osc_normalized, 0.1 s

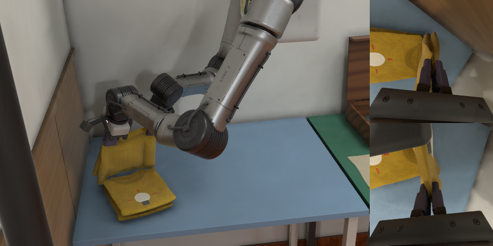R 387 9 197, 36 -27 -89, 36 -84 40, 8. L 510 63 199, 36 -27 -89, 37 -84 41, 7. Base. Camera 243 1371 907, 2 -89 -45, -100 1 -7

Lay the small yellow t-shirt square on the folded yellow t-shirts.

[-0.011, 0.031, -0.021, 0.000, 0.000, 0.000, 0.89, -0.009, 0.033, -0.020, -0.012, 0.009, -0.006, 0.91, 0.000, 0.000, 0.000]
